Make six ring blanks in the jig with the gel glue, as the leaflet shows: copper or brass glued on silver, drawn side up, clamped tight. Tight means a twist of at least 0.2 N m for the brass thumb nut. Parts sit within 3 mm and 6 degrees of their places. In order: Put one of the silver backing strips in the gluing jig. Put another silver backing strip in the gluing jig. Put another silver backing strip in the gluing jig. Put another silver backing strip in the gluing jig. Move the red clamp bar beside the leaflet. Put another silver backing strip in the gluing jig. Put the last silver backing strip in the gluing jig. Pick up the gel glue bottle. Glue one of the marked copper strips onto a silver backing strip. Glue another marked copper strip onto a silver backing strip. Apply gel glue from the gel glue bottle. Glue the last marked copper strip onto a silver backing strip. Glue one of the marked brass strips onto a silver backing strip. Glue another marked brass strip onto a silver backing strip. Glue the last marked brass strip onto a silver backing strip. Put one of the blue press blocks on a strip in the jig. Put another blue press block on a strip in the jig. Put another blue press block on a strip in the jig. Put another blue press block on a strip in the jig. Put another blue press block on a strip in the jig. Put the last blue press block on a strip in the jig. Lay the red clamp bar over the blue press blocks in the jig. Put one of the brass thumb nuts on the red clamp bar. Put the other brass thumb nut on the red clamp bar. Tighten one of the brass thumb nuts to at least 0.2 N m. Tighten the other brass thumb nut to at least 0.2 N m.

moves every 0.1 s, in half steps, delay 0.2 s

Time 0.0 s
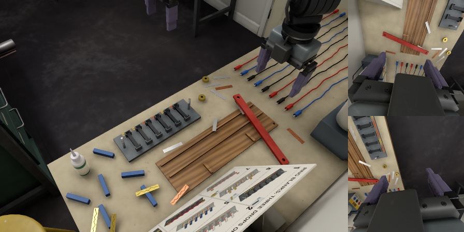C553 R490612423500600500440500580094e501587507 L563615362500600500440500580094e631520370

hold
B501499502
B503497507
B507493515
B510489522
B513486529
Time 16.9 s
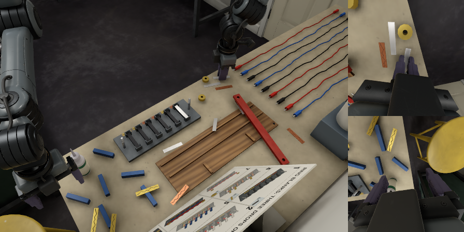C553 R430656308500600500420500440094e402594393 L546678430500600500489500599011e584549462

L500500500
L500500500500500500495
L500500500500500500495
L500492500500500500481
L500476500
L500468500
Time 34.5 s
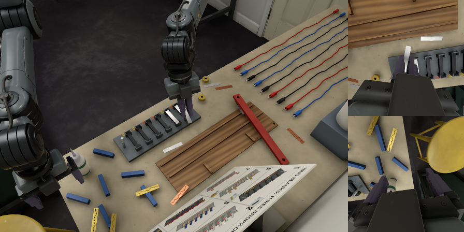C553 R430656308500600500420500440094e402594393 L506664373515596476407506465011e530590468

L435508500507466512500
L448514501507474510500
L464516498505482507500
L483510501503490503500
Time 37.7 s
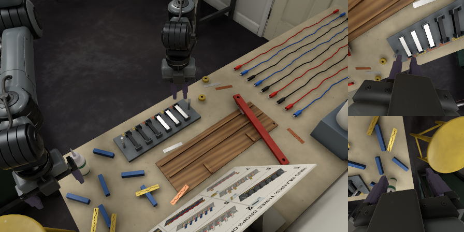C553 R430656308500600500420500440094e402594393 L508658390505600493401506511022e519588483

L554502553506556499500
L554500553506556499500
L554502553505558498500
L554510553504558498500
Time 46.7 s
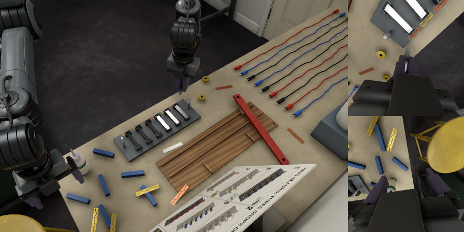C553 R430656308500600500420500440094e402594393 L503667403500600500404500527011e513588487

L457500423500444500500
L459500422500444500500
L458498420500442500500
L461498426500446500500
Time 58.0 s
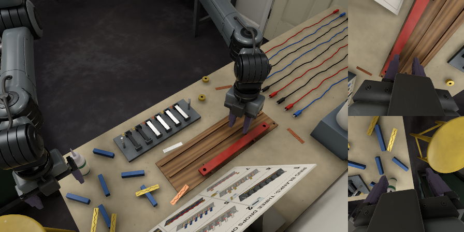C553 R430656308500600501420500440094e402594393 L550663365506599485413512547034e514594458

L514502577476448506500
L515504574475450509500
L515512568475452509500
L513522564478456510500e421482509
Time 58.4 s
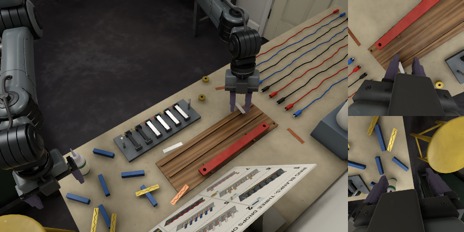C553 R430656308500600501420500440094e402594393 L553663382511595470401513507034e497591473

L510524548482466508500
L505522531487478506500
L504514514493488503500
hold
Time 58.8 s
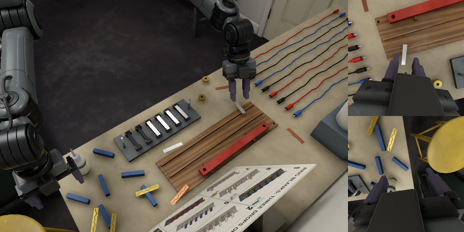C553 R430656308500600500420500440094e402594393 L555667394515590459403505476034e485588474

L500500500
hold
L500500500502500499488
L499502498
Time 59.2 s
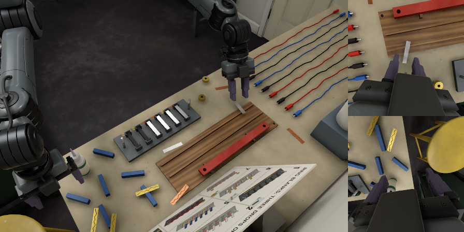C553 R430656308500600500420500440094e402594393 L556668395516589458404504473034e484588474

L501506497
L501508497
L501508497
L500508496
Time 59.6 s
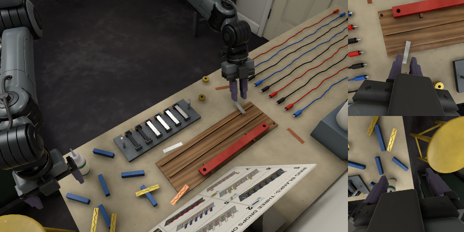C553 R430656308500600500420500440094e402594393 L556669395516590459404504472022e485588474

L502508495
L503514492
L504524489
L504526489
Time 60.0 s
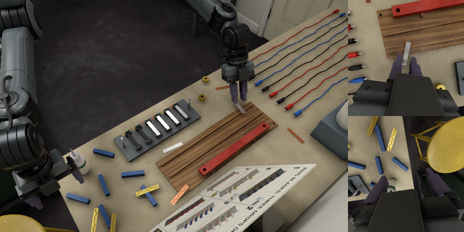C553 R430656308500600500420500440094e402594393 L556672394516590459404504472022e486589473

L503520492
L502510495
hold
L500500500
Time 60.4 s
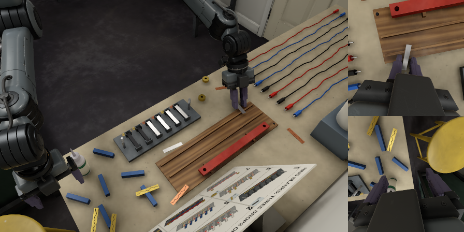C553 R430656308500600500420500440094e402594393 L557676392516590459404504473022e489590471

hold
L500500500500500500478
hold
hold
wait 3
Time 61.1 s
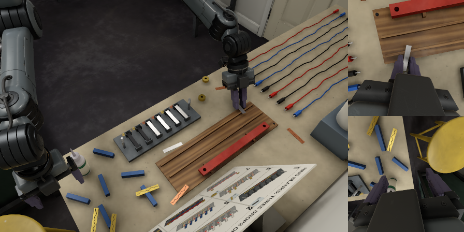C553 R430656308500600500420500440094e402594393 L557676392516590459404504473011e489590471

hold
Le515500515
Le538500536
Le552498545
Le556496543
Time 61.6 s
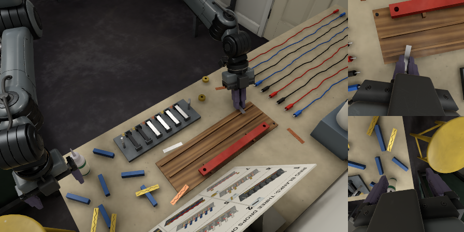C553 R430656308500600500420500440094e402594393 L557676392516590459404505472011e493590475

Le559494540
Le559494535
Le562492532
L500496500e560488528
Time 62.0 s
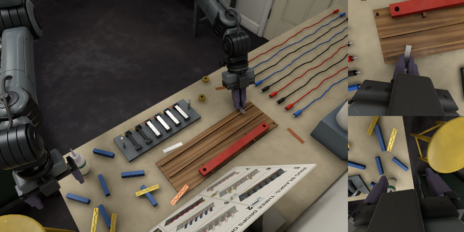C553 R430656308500600500420500440094e402594393 L557676392516590459404505472011e505589484

L500484500e546488526
L495468498e520490520
L480450494503498501500
L461444486503494503500
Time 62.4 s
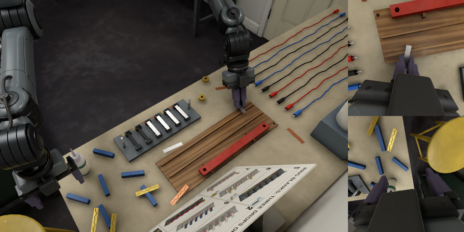C553 R430656308500600500420500440094e402594393 L557674392516590459404505472011e515586490

L435462476506490504500
L415484470509488505500
L403494464509488505500
L404500466509488505500
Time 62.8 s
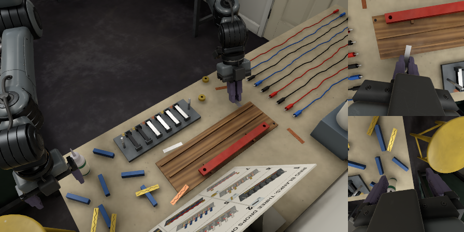C553 R430656308500600500420500440094e402594393 L546664388516591463406503467011e509587489

L407502467509488505500
L405502468507488506500
L404500466507488506500
L404500466509488505500
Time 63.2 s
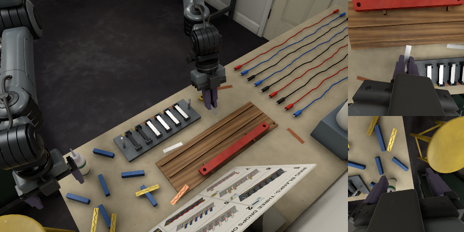C553 R430656308500600500420500440094e402594393 L525664380515594470409502459011e509589482

L404500466509488505500
L404502466509488505500
L404502466509488505500
L404500466509488505500
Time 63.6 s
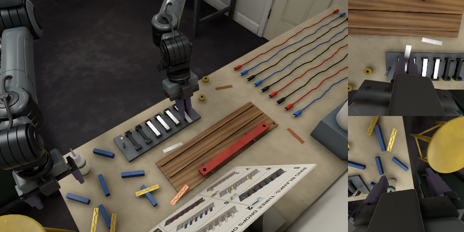C553 R430656308500600500420500440094e402594393 L503664372514596477413501451011e509593466

L407504467509488505500
L415508470507488506500
L436512478504492505500
L459514487503494503500
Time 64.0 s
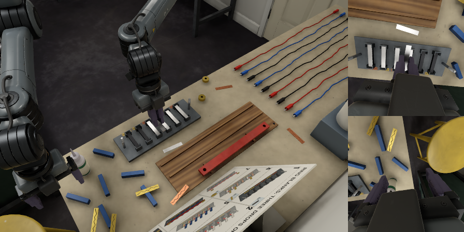C553 R430656308500600500420500440094e402594393 L483665364512598484418501443011e500593450

L481510495
L495502498501500502500
hold
hold
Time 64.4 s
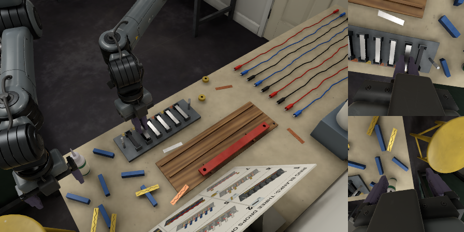C553 R430656308500600500420500440094e402594393 L475667362511599487420501440011e495592447

L500510500501500502500
L500518500504500505500
L500520500
L500516500
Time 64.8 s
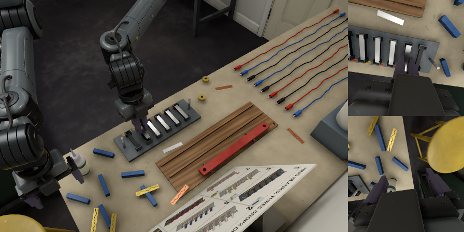C553 R430656308500600500420500440094e402594393 L475669362510599488420500440011e494592447

L501514502
L500514500
hold
hold
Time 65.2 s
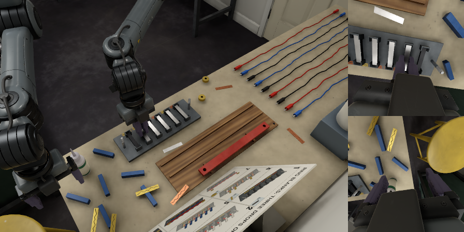C553 R430656308500600500420500440094e402594393 L475673362508599489420500440011e492592447

hold
L500500500
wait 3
R500500500500500500460 L500500500500500500515
R500500500500500500460 L500500500500500500511
R500500500500500500460
hold
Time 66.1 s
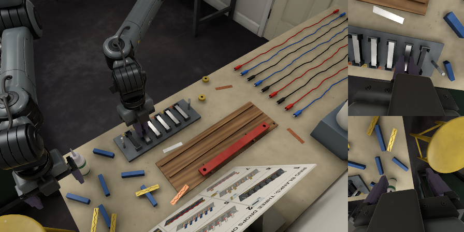C553 R430656308500600500420500440094e402594393 L475673362508599489420500440011e492592447

hold
R500500500500500500460
R500500500500500500460
R500500500500500500460
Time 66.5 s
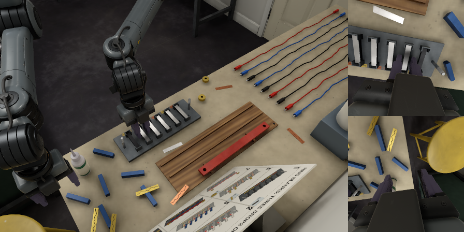C553 R430656308500600500420500440057e402594393 L475673362508599489420500440022e492592447

R500500500500500500460
R500500500500500500472
hold
hold
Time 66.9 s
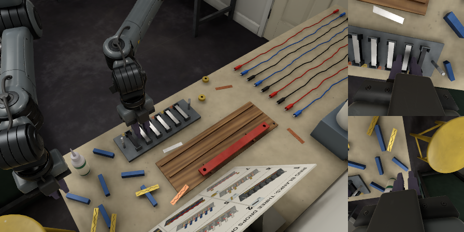C553 R430656308500600500420500440000e402594393 L475673362508599489420500440022e492592447

R503500503500498500500 L500494500
R516504511500490500500 L500482500
R533508520500480500500 L504462500
R552510534500470500500 L513438505
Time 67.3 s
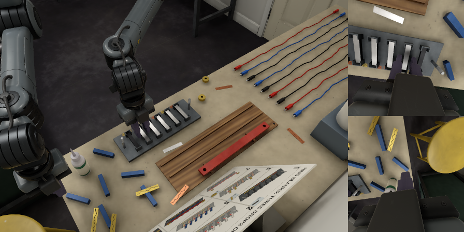C553 R432656309500600500422500437000e402594394 L475671362508599489420500440022e493592447

R567512543500462500500 L528430514503500501500
R579516550500454500500 L554444529505500502500
R585518554502452499500 L577464540505500502500
R586518556502450499500 L588484546503500503500
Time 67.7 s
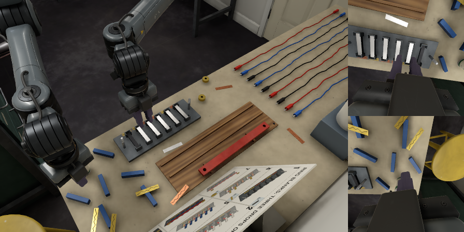C553 R446659318499600500443500418000e401594395 L481657365508599490420500440022e506593448

R583516555499450498500 L593498547503500503500
R581516554499452498500 L593502548505500502500
R585516554502450499500 L593500548
R587516553502450499500 L594500546503498501500
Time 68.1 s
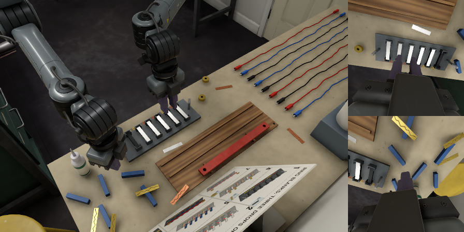C553 R464663330499600500478500403000e401594393 L501655376505600493420500440022e513593462

R585516554501450497500 L592502545503500503500
R583518555499452498500 L592502545503500503500
R582516553500452500500 L593500547503500501500
R576514548502456499500 L594498546503500501500
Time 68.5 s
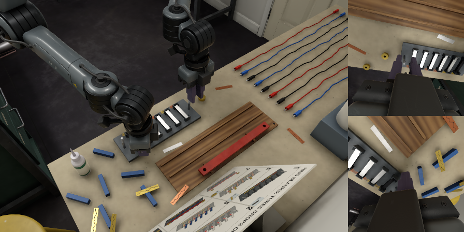C553 R483666343500600500516500401000e408593388 L522655386503600495420499440022e507592473

R563512540502464499500 L594500546504500500500
R546508530500472500500 L593502547504500500500
R530504518499482498500 L591500547503500501500
R512502508 L588500546503498503500
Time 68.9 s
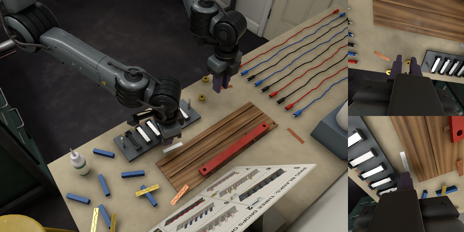C553 R497669352499600500543501410000e417591383 L543655397502600498420500440022e500591474

L581500541
L564500531502500499500
L539500520
L517500510
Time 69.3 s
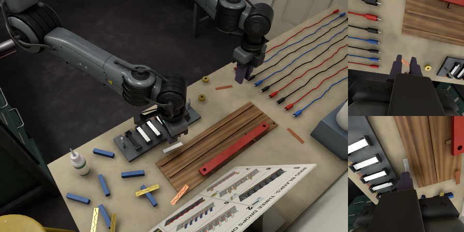C553 R499669353500600500546500411000e417591383 L560655406500600499420500440022e497592468

hold
hold
R498514501
R499528503
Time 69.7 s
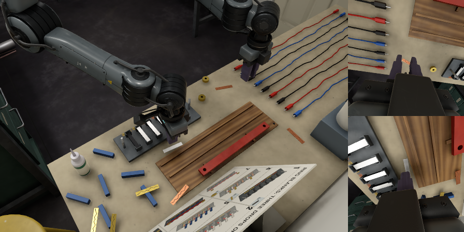C553 R499669353500600500546500411000e417591383 L562655407501600499420500440022e498592468

R499534503
R501532502
R500526500
R500518500
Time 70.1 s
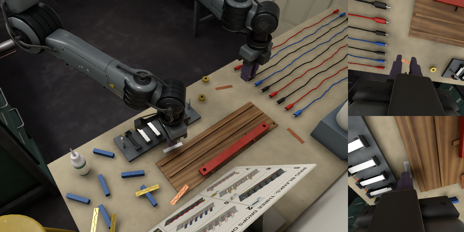C553 R498676353500600500546500411000e419591381 L562655407501600500420500440022e498592468

R500510500
hold
hold
R494504501
R487504501
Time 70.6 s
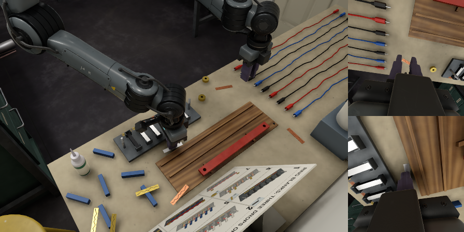C553 R498678353500600500546500411000e420590381 L562655407501600500420500440022e498592468

R483504501
R480504500
R480504500 L500500500
R480504500
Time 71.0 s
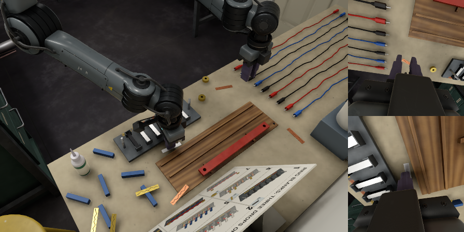C553 R496678353500600500546500411000e417591381 L562655407501600499420500440022e498592468

R480504500
R483504501
R489504500
hold
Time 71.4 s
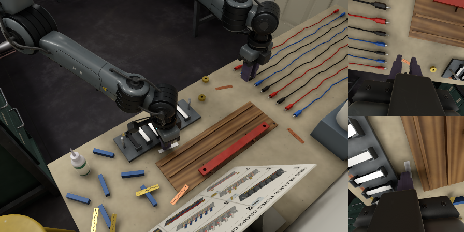C553 R493678353500600500546500411000e414592382 L562655407501600499420500440022e498592468

R496496500
R496488500
R500488500
hold
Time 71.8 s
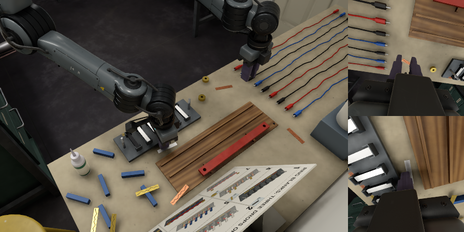C553 R492677353500600500546500411000e413592383 L562655407501600500420500440022e498592468

hold
hold
R504488498500500500518
R505476496
R508472494
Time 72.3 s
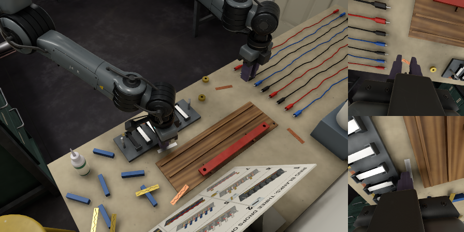C553 R492676353500600500546500411000e413592383 L562655407501600499420500440022e498592468

R508472492
R507482495
hold
hold
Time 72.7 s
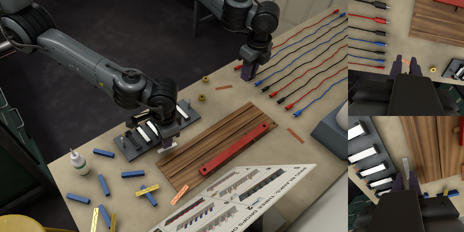C553 R494670352500600500546500411018e413592384 L562655407501600499420500440022e498592468

hold
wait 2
R497512499
R497526497
R496532495500498500500
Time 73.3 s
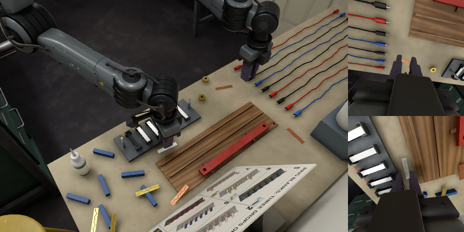C553 R494670352500600500546500411018e414592384 L562655407501600499420500440022e498592468

R498532496
R499526498
R500516500
R500508500
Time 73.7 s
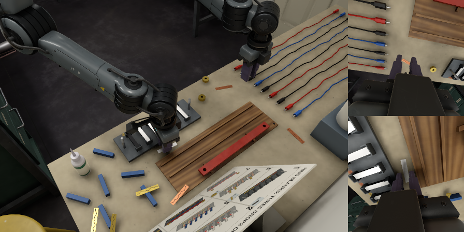C553 R493677351500600500547500412018e415591381 L562655407501600499420500440022e498592468

hold
hold
R500502500500500500482
hold
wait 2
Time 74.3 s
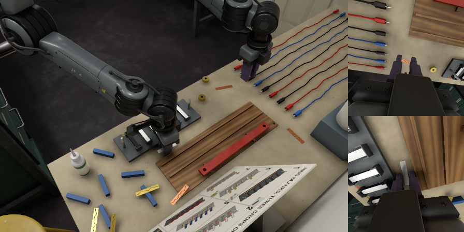C553 R493678351500600500547500412018e415591381 L562655407501600500420500440022e498592468

hold
R499502503
R499494503
R499480503
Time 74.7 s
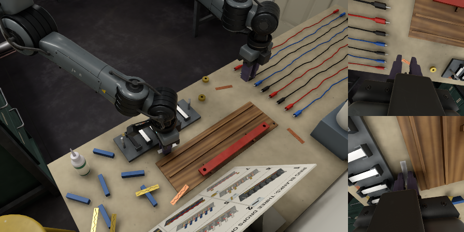C553 R493678351500600500547500412011e415591381 L562655407501600499420500440022e498592468

R495462502500502500500
R484446503500508500500
R476452504500522500500
R472476506500542500500
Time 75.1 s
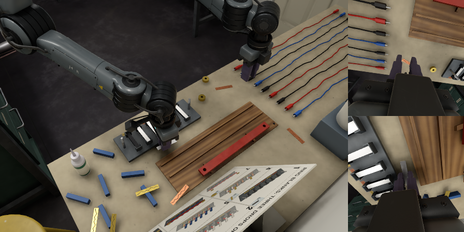C553 R492670351500600500544500410011e411592384 L562655407501600499420500440022e498592468

R470494507500554500500
R468498507501556502500
R469500509501558502500
R471500508500558500500
